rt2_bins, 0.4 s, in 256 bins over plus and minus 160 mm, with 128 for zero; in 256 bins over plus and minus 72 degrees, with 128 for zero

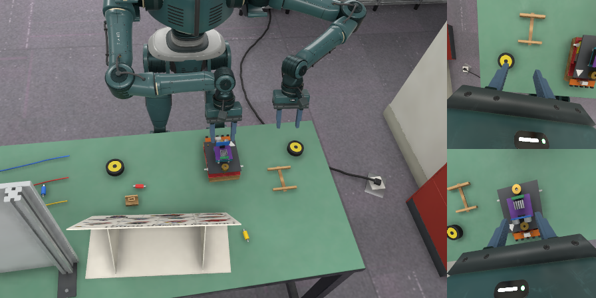R 459 54 126, 36 0 -93, 0 -100 0, 55. L 441 277 149, 33 4 -94, -14 -99 -9, 52. Base. Camera 1193 -172 1194, -53 17 -83, 17 98 9

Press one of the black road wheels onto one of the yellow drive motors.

0 120 76 146 140 133 128 128 124 140 111 152 135 59 81 128 128 128
